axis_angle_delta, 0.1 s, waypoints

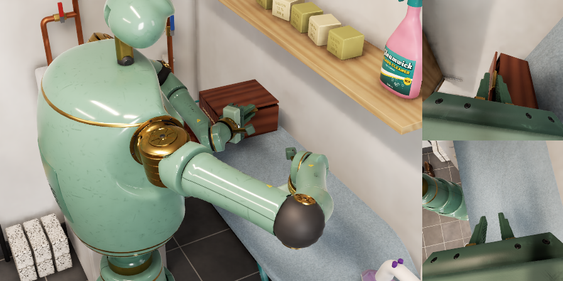R 368 -219 1008, 9 43 -90, 99 5 12, 26. L 493 240 995, 86 51 -5, 0 -10 -100, 14. Base. Camera -268 -1173 2016, 33 75 -58, 91 -41 -1

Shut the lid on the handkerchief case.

right position: 0.1 0.1 -0.1; rotation: 0.70 -0.66 -0.26 0.1
left position: 0.0 0.1 -0.5; rotation: 0.91 -0.37 -0.18 0.1; gripper: 1.4
